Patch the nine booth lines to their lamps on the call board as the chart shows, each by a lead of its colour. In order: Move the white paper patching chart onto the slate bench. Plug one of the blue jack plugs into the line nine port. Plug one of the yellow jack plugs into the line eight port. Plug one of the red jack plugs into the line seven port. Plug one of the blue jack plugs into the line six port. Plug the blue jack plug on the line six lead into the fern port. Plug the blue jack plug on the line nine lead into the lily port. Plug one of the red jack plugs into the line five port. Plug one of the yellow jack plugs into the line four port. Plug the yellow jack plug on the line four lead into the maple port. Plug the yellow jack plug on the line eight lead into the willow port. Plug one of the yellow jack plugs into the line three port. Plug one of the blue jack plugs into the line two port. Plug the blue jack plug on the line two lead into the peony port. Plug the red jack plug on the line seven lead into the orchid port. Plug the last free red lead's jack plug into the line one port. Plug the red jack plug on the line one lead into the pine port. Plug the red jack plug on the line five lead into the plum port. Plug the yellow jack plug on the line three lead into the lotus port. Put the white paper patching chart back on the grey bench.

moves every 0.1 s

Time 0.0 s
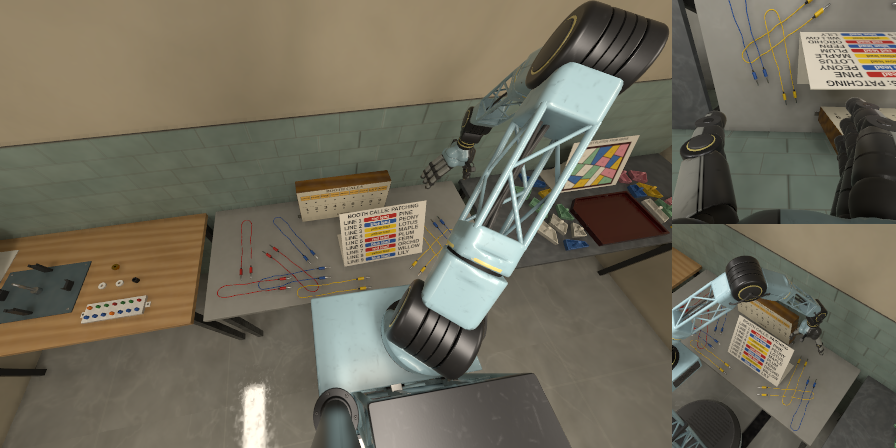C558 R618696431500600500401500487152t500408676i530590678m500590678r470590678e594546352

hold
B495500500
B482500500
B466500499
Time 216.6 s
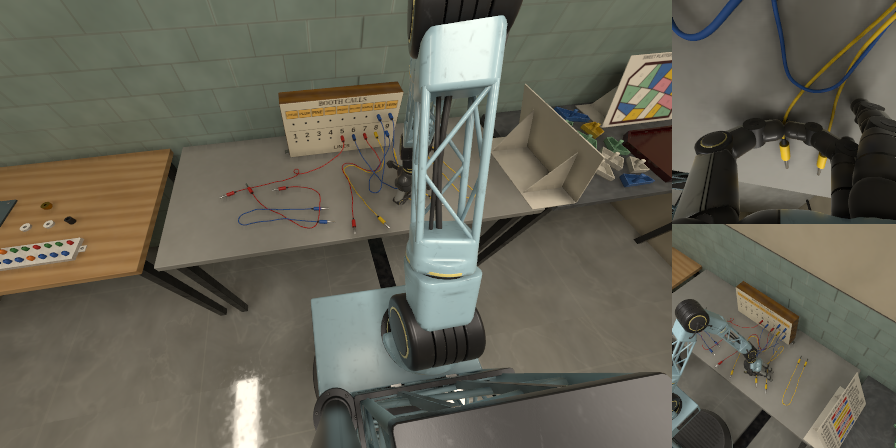C558 R570694402518598506574482565000t500489658i530595676m500509660r470596676e534525345

hold
hold
hold
Rt500501497i500507497m500495496r500508496
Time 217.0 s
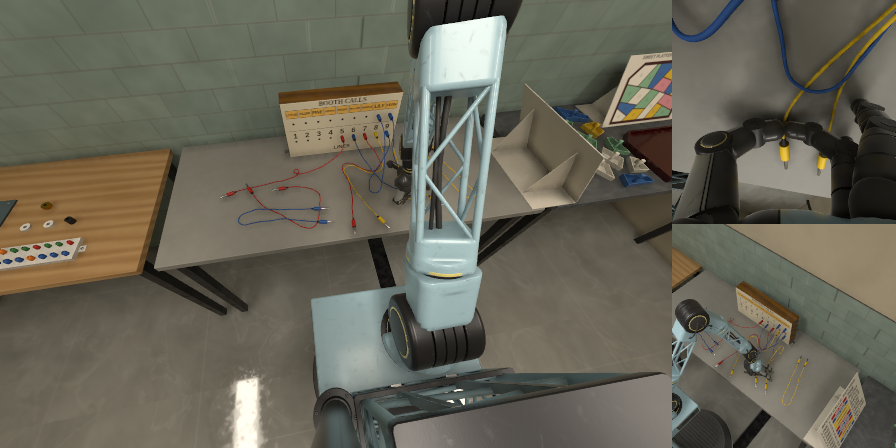C558 R570693402518598506574483565000t500489658i530595676m500509660r470595677e534525345

Rt500492499i500520489m500506499r500520488
Rt500486500i500522486m500514500r500521488
Rt500486501i500522484m500516501r500516489
Rt500490501i500514489m500511501r500514489
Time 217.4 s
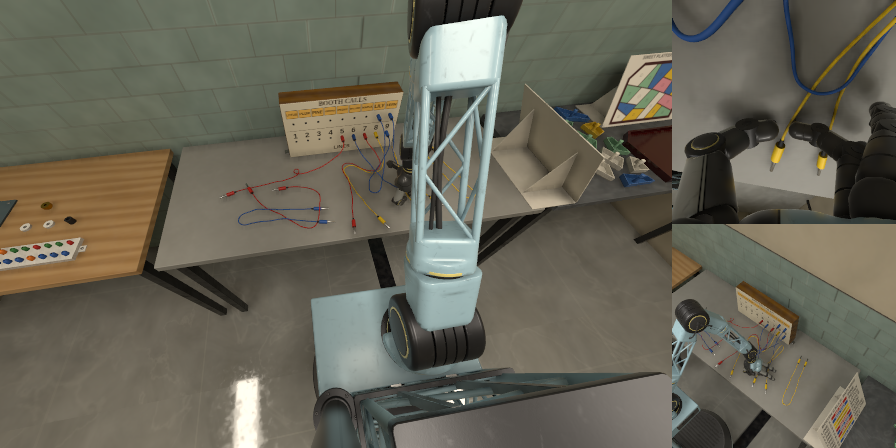C558 R570693402518598506574483565016t500479657i530616663m500519660r470615665e534525345

Rt500494501
Rt500495501
hold
hold
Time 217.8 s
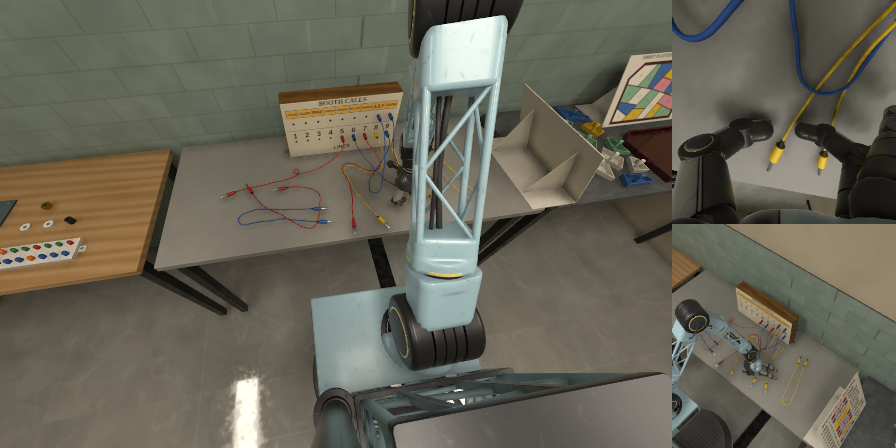C558 R570693402518598506574483565026t500474657i530625657m500524660r470624657e534525345

Rt500497502
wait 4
Rt500498502
hold
hold
R500500499
R500492498500499500500t500498502
R501483496500498500500
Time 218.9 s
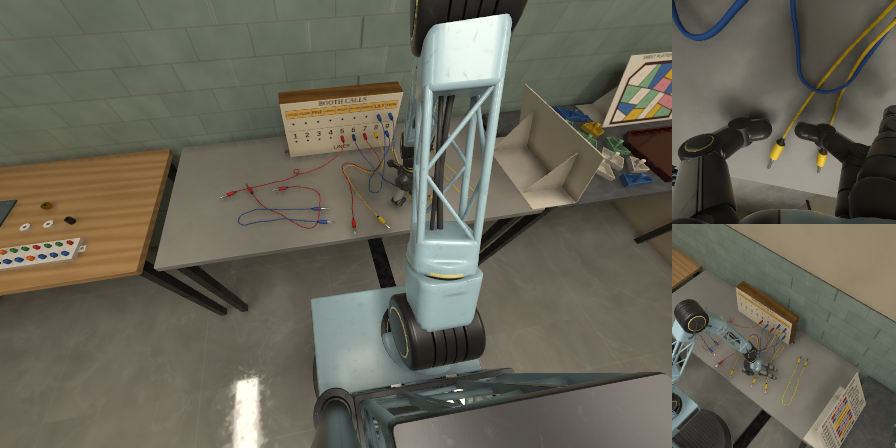C558 R570691402517598506573483566028t500473659i530625657m500524660r470624657e534524344

R505480488499494501500t500501500
R508484482498491501500t500502499
R510487485498489502500
R508488493497490503500
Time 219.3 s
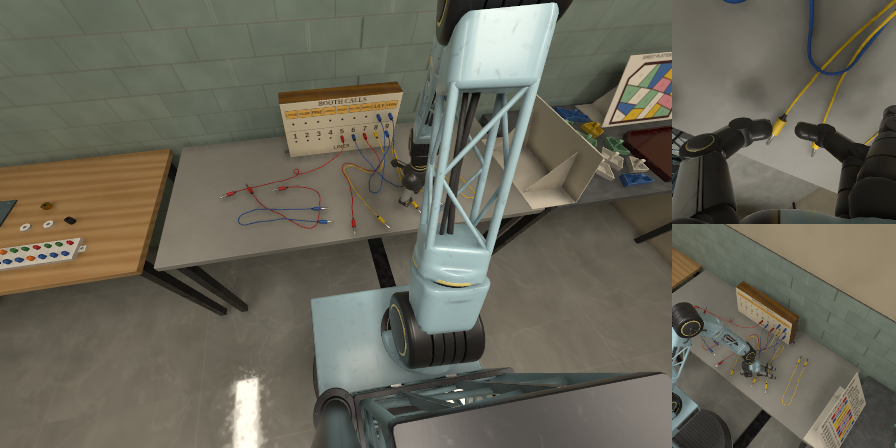C558 R573684396515599506564486575027t500474659i530625657m500524660r470624657e540518336

R509491496496491503500
R509495498495492504500
R509496499496491503500
R509497501497491503500
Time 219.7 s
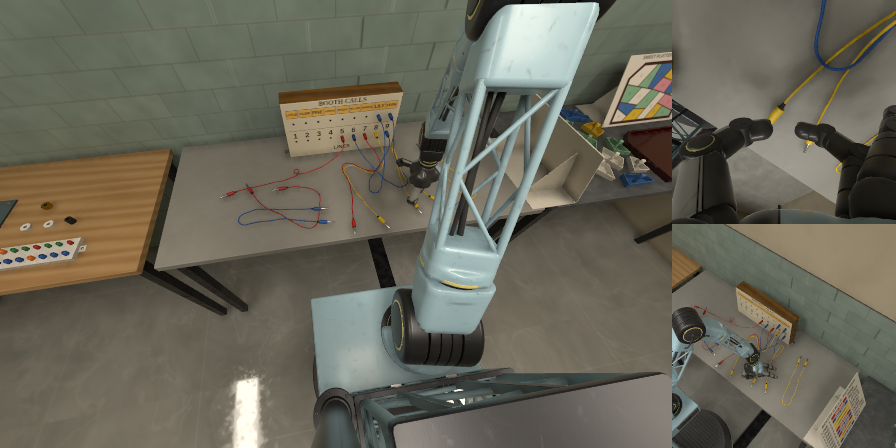C558 R576682395510599502554493584026t500474658i530625657m500524660r470624657e547517333

R505503500498493502500
R502510500
R501510500499499500500
R500505501
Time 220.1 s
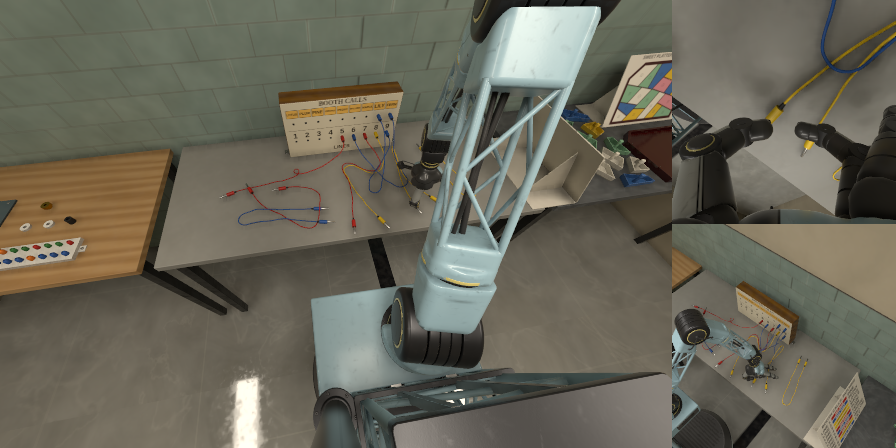C558 R578685395509600501550495586026t500474658i530625657m500524660r470624657e551519336

R500501500
hold
hold
R500500500500503500500
R499500500500506500500
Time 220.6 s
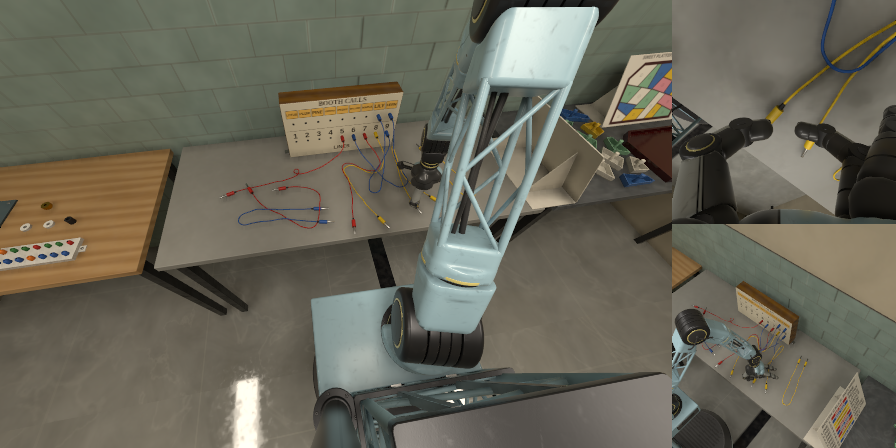C558 R577685395509600500552495585026t500474658i530625657m500524660r470624657e550519336

R498500499500510500500
R497500499501512500500
R497501499501513500500
R497503499500512500500
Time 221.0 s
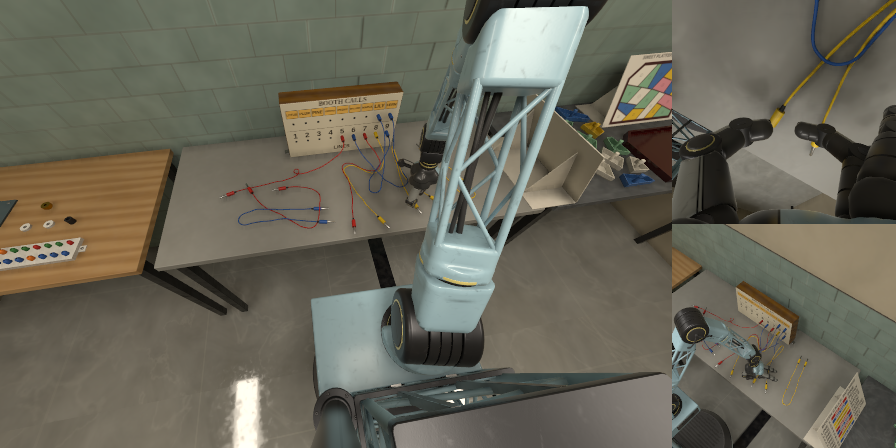C558 R576685395509600500565494576026t500474658i530625657m500524660r470624657e548519337

R498507499500510500500
R498511499500508500500
R499514499
R499516500500502500500
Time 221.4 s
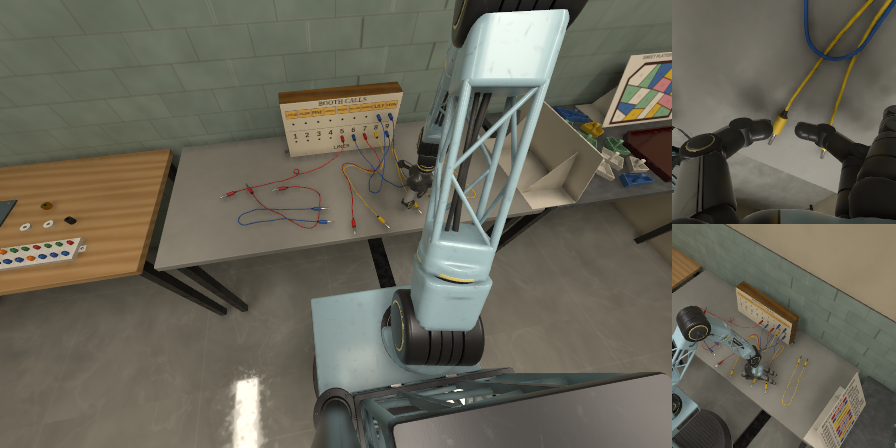C558 R576689395508600499573495568026t500474658i530625657m500524660r470624657e547522341

R500514500
R500509500
R500505500
R500503500
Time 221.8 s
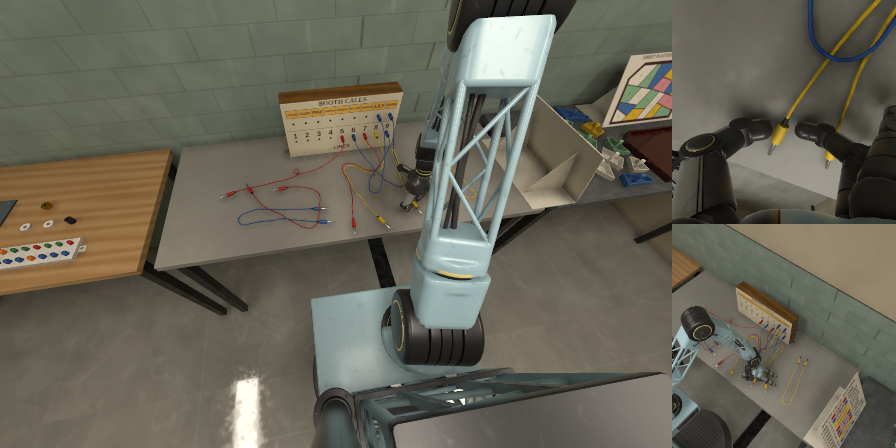C558 R576694395508600499574495567026t500474658i530625657m500524660r470624657e547524344

R500502500
hold
hold
R500500501t500502500m500496500
R499500503t500504500m500495500
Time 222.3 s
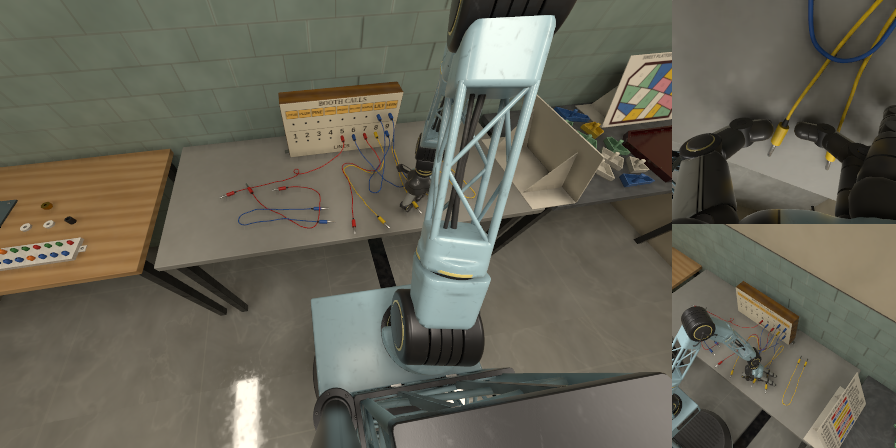C558 R576694395508600499574495567024t500475658i530625657m500522660r470624657e547524344

R499502502m500495500
R500503501t500504500m500495500
Rm500495500
Rt500502501m500495500
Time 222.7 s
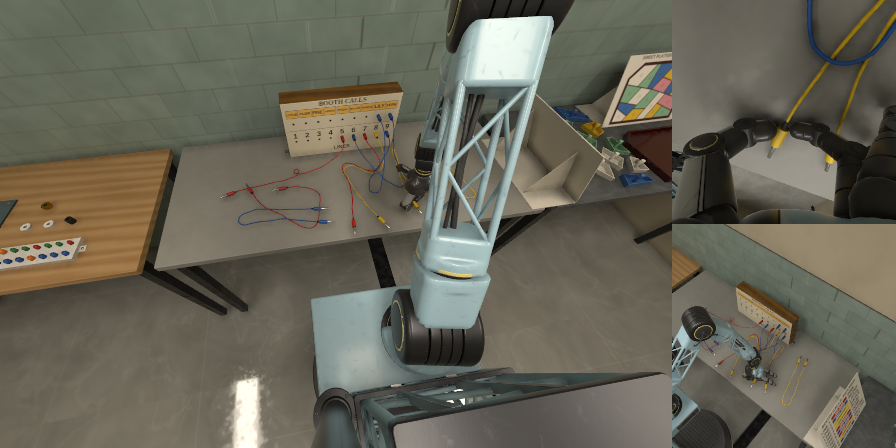C558 R575694395508600499574495567014t500479657i530625657m500516660r470624657e547525345

Rt500502501m500495500
R500502500t500499501m500499500
Rt500503499i500497503m500493496r500498502
Rt500507496i500493506m500486492r500493506
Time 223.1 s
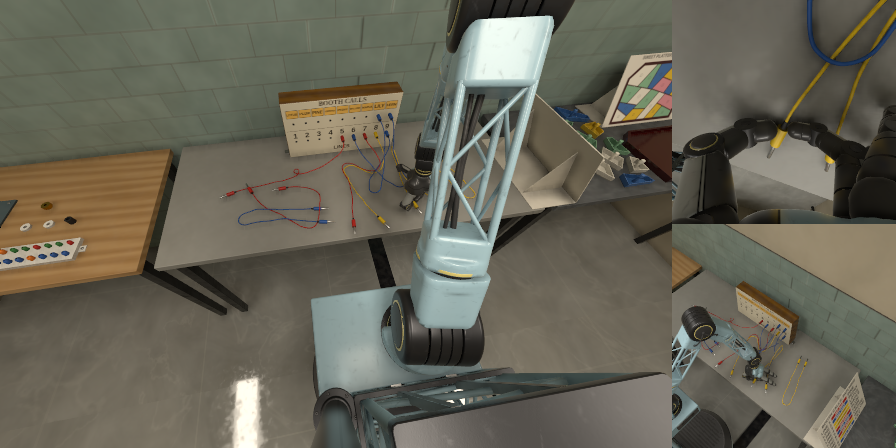C558 R575694395508600499574495567011t500480657i530624658m500514660r470624658e547525345

Rt500511494i500493506m500481488
Ri500493506r500492506
R500498500t500512495i500492506m500482490r500492506
R500495500i500492506r500492506
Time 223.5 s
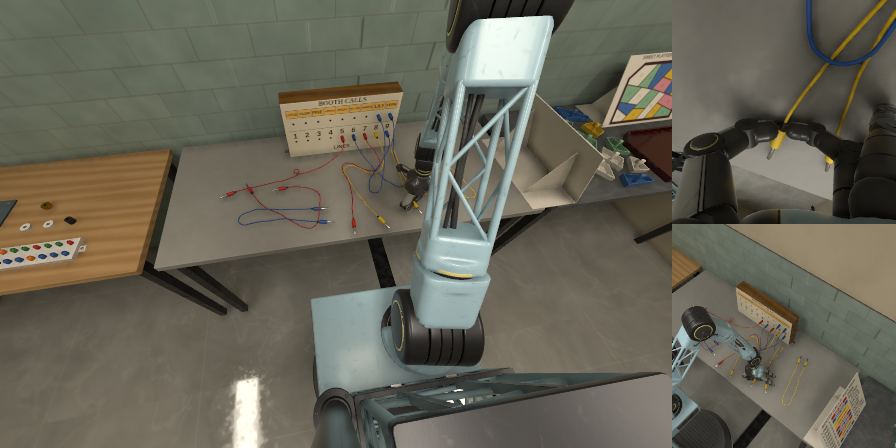C558 R575694395508600499574495567008t500481656i530615665m500512659r470614665e547525345

R500492500t500511496i500492506m500484492r500492505
R500489500t500508497i500492505m500487493r500492505
R500486500t500504498i500493505m500492496r500492505
R500483500i500496502r500492505
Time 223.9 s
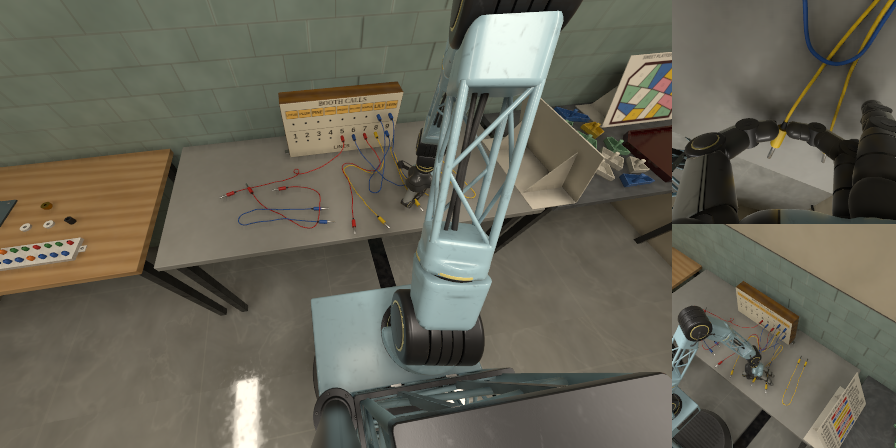C558 R575689395508600499574495567008t500481657i530607671m500513660r470605672e546522341

R500482500i500497502r500492505
R501484500i500501499r500494503
R501490501
hold
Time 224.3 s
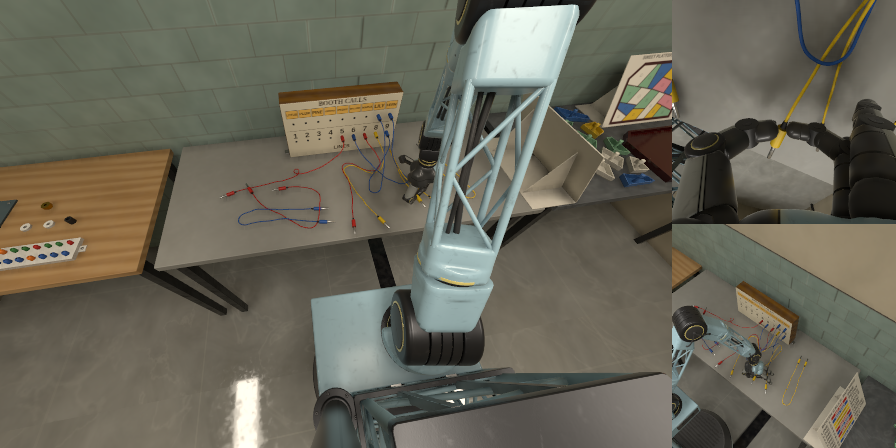C558 R575684396508600499574495567009t500481657i530602674m500513660r470597675e546519337

R500500500t500505498r500498500
hold
Rr500498501
hold
R500499500
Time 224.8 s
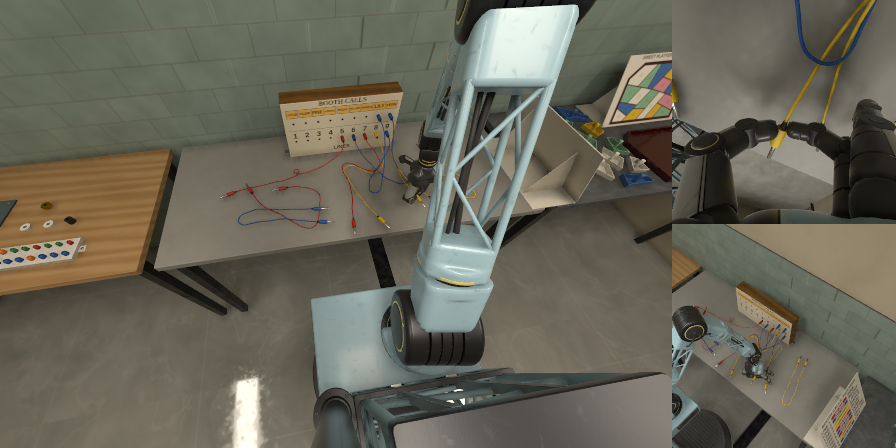C558 R575684395508600499574495567009t500481657i530603674m500513660r470595676e546519336

R500491500500499500500
R500481501500497499500
R499470503499491499500
R497464506497484498500
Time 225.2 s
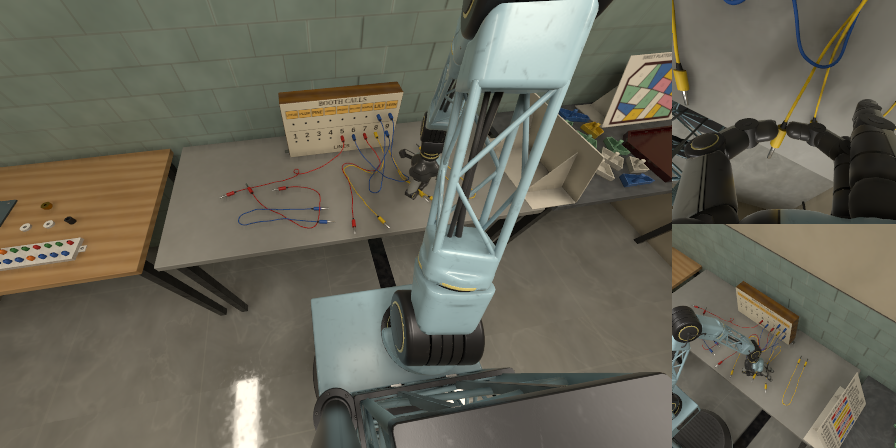C558 R575675396510600499567494574009t500481657i530603674m500513660r470595676e545516331

R497462510496475497500t500506497m500490495
R495462513495468495500t500507497m500488494
R495459515495465494500t500508496m500486493
R495455516496464493500t500510495m500485491
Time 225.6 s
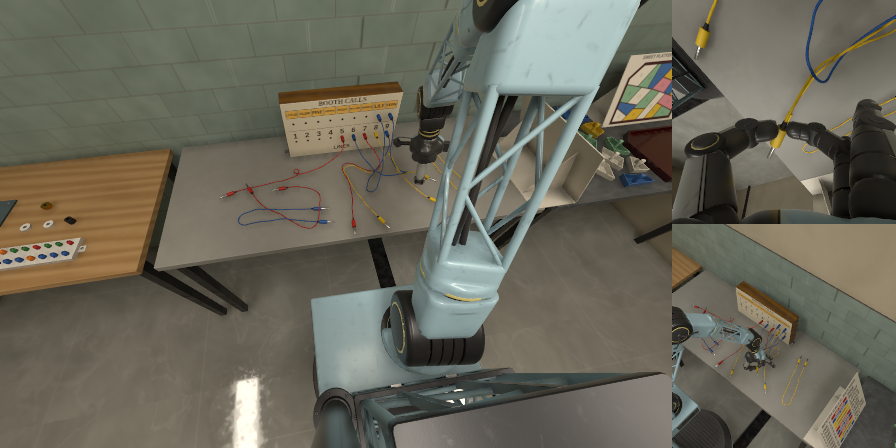C558 R574658401518598499527496596008t500481657i530603674m500512660r470595676e543511322

R495452515497464493500t500511494m500483489
R496452514498464492500t500512493m500481488
R496454514499464492500
R495456514500465492500t500513493m500480488
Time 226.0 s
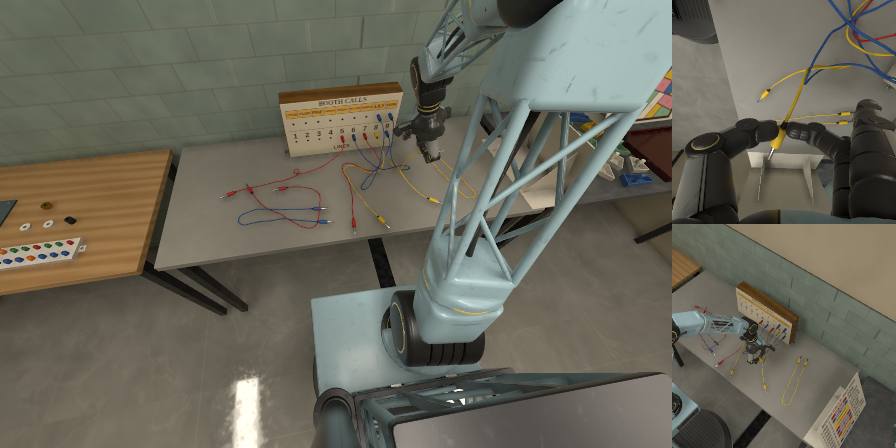C558 R572638408527596509475498597007t500482657i530603674m500512660r470595676e543506309

R493455513501469494500
R491455511501473495500
R484461513501481497500
R474472516500488498500
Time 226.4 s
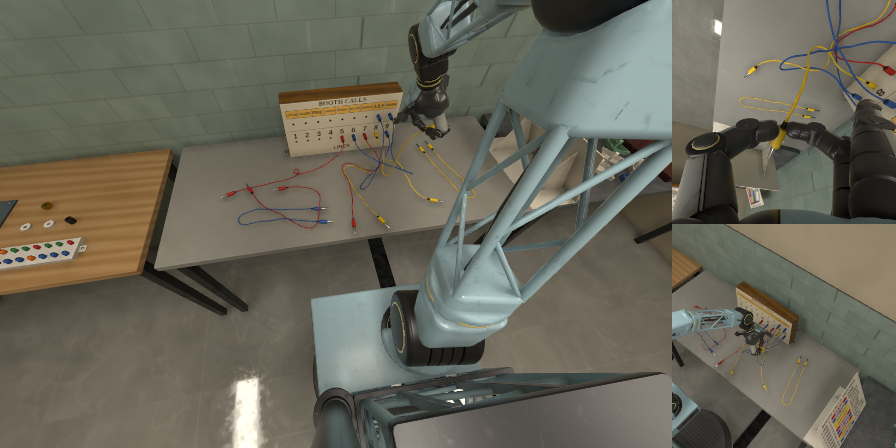C558 R566621414528594520443499582007t500482657i530603674m500512660r470595676e543503298

R461490521498489500500
R451506525496486501500
R448523526493479501500t500511494m500482490r500499500
R449535524490472501500
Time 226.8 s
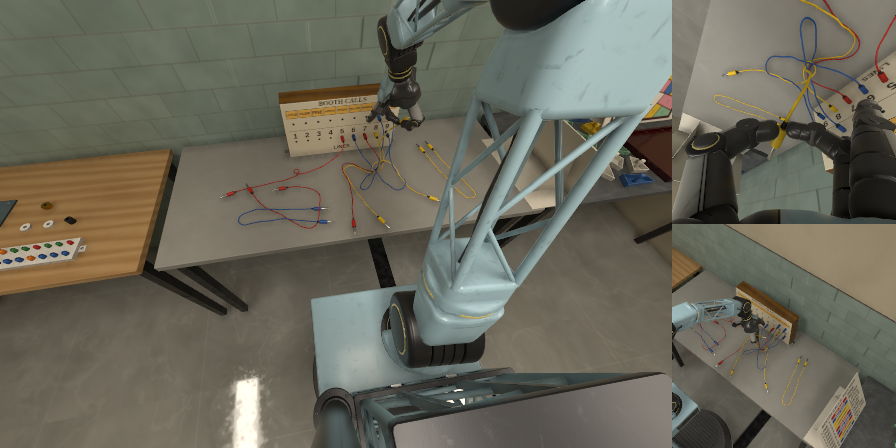C558 R547625423523596518425505565007t500482657i530603674m500512660r470594677e540505306

R450542522489468500500
R451543522489467499500t500513493m500480488
R450542522489468498500
R450541522490469497500
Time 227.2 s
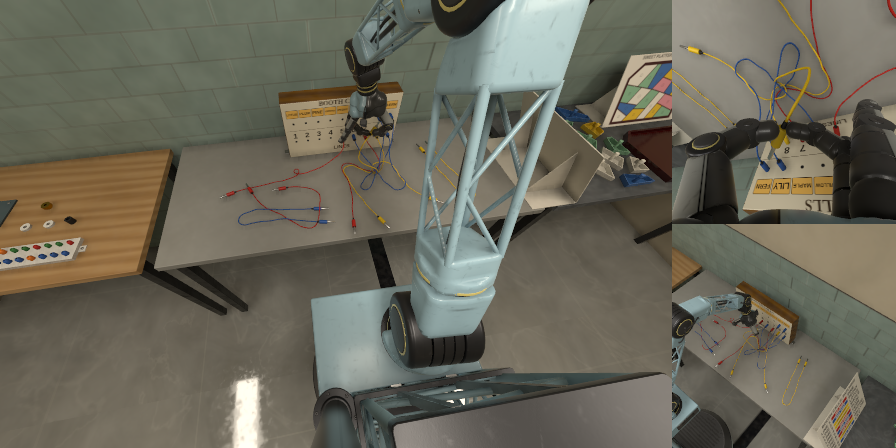C558 R526642432518598511404516523007t500482657i530603674m500512660r470594677e537513326

R450541522491469496500
R450542521492469494500
R453545517493469493500
R456547513494470493500
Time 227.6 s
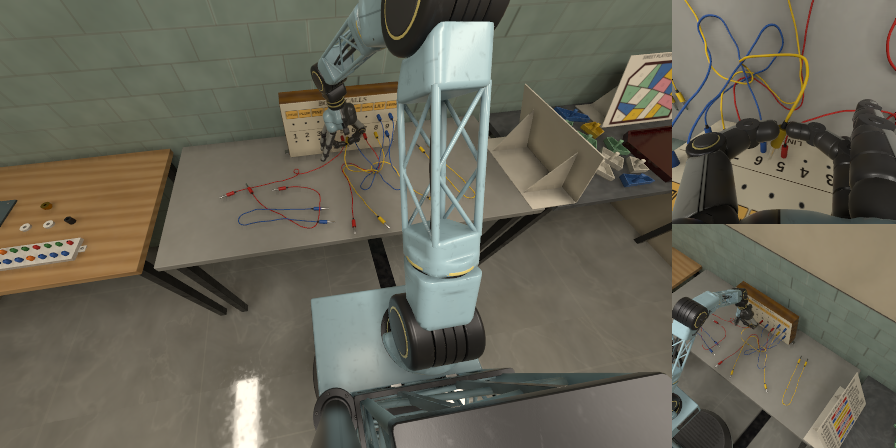C558 R506660440523597508406524477007t500482657i530603674m500512660r470594677e529526346

R464544513496475494500
R473537516498481495500
R484525516500489497500
R492513514501495499500
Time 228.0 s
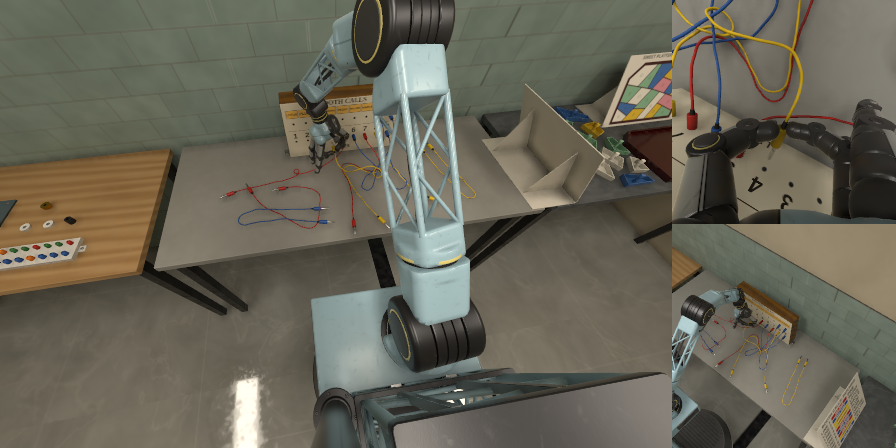C558 R496674447528596510416529454007t500482657i530603674m500512660r470594677e521539357

R498505510
Rt500510495m500484491
Rt500506497i500504498m500489495r500498501
Ri500504497m500490495r500499500
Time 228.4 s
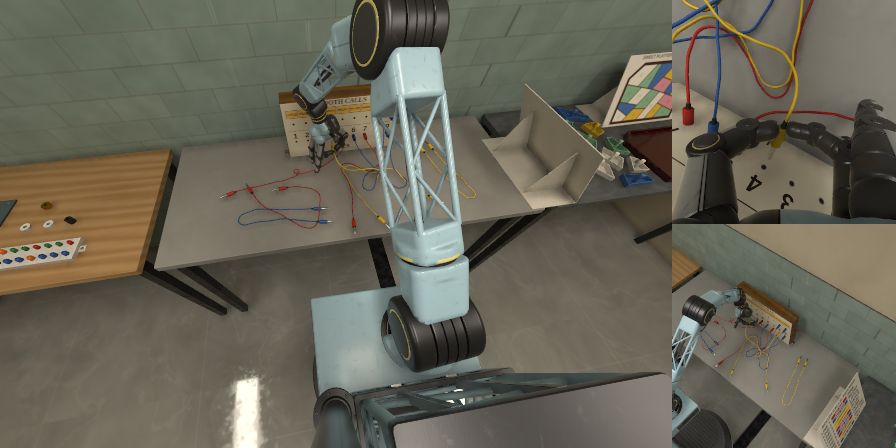C558 R496675449527596511416529454008t500482657i530604673m500513661r470593677e520540359

Rt500506497i500504497m500490495
Rr500501500
Rt500505497i500497501m500489494
R500499501500499500500i500495503r500501500
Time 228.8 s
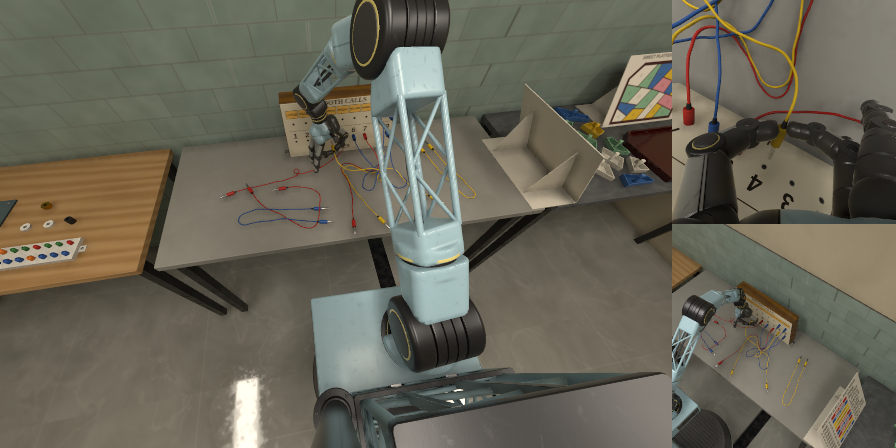C558 R496675449527596511416529454008t500482657i530605672m500513661r470594677e520540359

R500499503499499499500
R501498503i500495503
R501499503
R500498504500499499500i500499500
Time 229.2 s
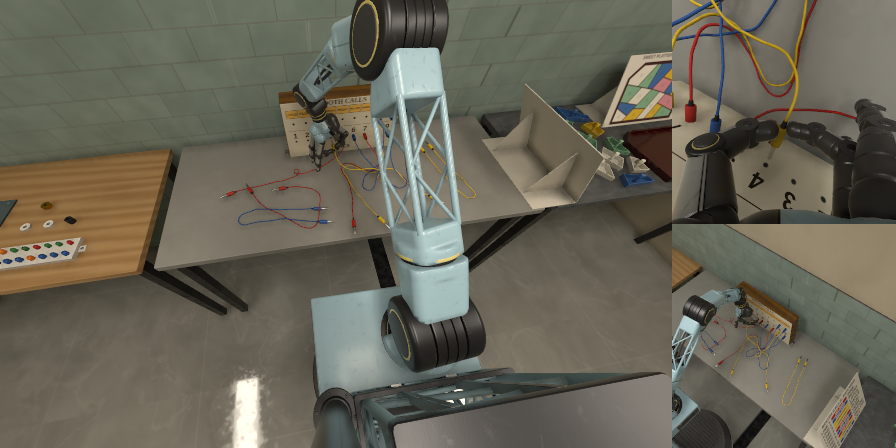C558 R496674450528595510417530453008t500481657i530600675m500513661r470594677e520541360

R499499505i500499500
R499500505
R500500505i500497501
R500500505
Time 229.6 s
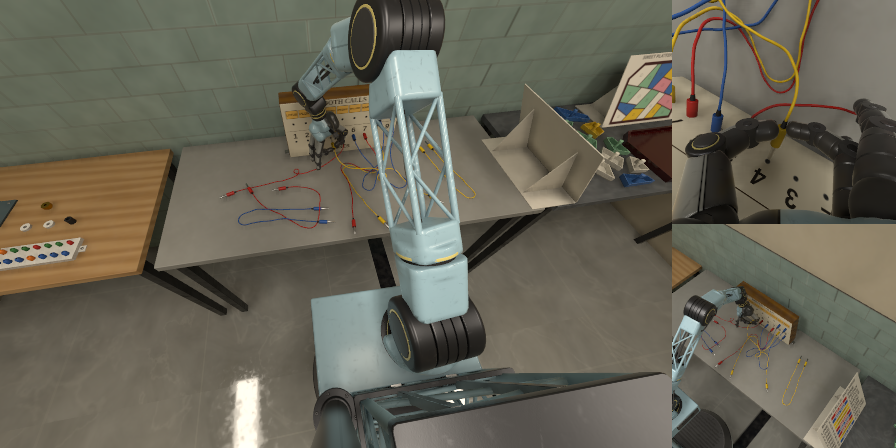C558 R496674452529595510418530452008t500481657i530598675m500513661r470594677e519542361

R499501506i500497501
R499501505
R499501505
R499501504
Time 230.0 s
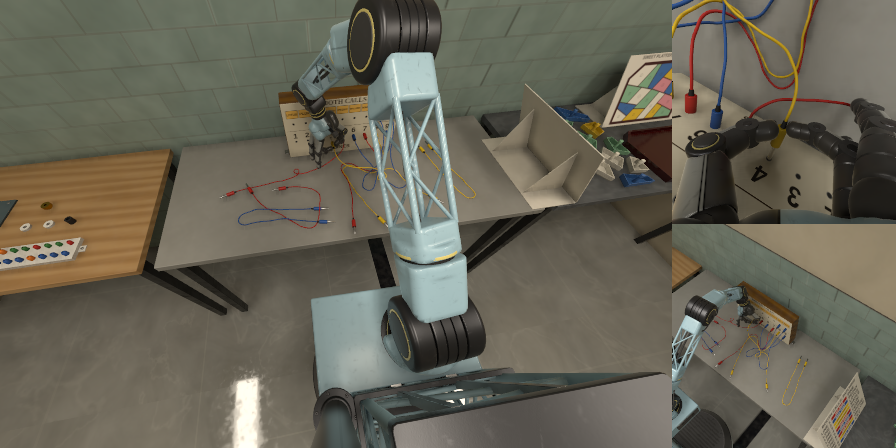C558 R495675455529595510418530452008t500481657i530595676m500513661r470594677e519544362

R499501504
R499500504
R499499505501500501500
R499499505
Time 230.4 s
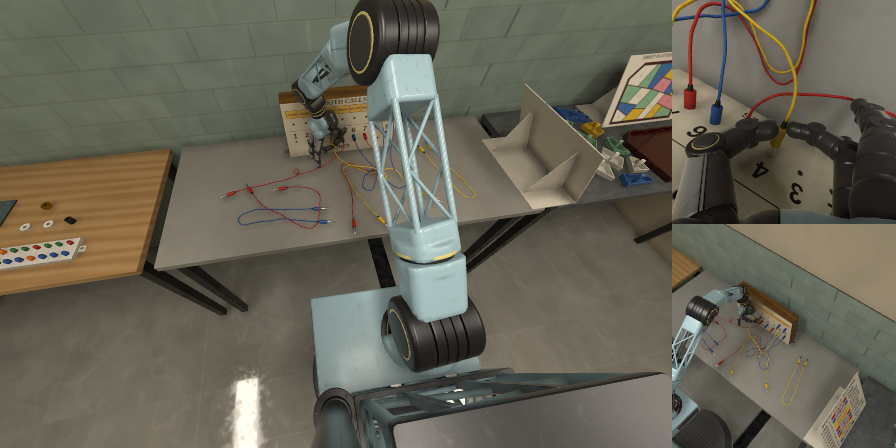C558 R495675456528595511417530453008t500481657i530595676m500513661r470594677e519545363

R499498505
R498499505501499500500
R498499507502499501500t500507497i500499500m500488493
Rt500509496m500485492r500501499
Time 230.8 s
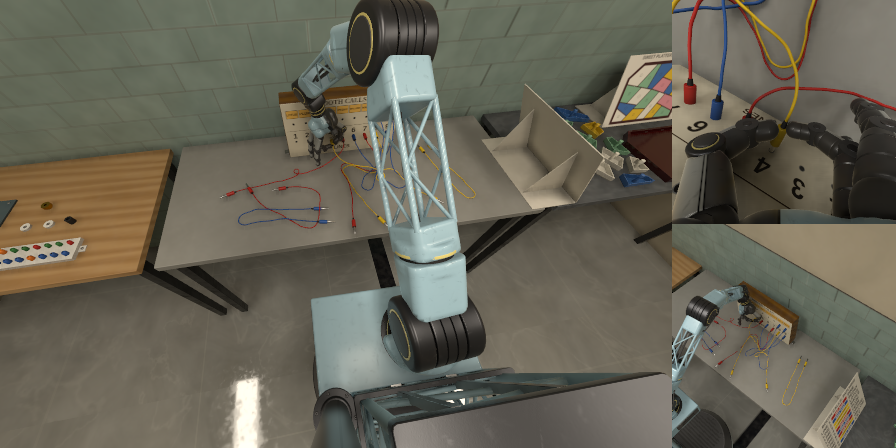C558 R494674459527595513417530452008t500481658i530595676m500513660r470594677e519546364

Rt500510495m500483490
Rt500511494m500482489
Rt500512493m500480487
Rt500511494m500482489
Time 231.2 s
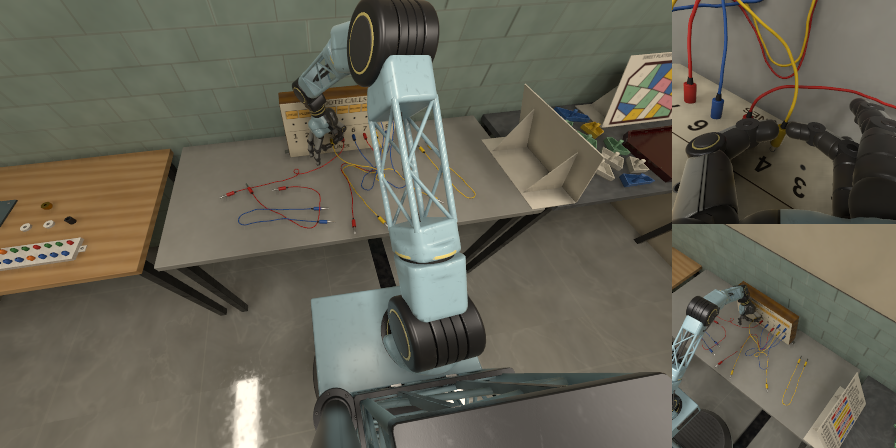C558 R494674459527595513417530452007t500481658i530594676m500512660r470595676e519546364

R500500501501501500500t500505498m500492496
R500500500502502500500t500499500m500500501
R501500498505505502500m500501500
R501501497508508504500t500499500
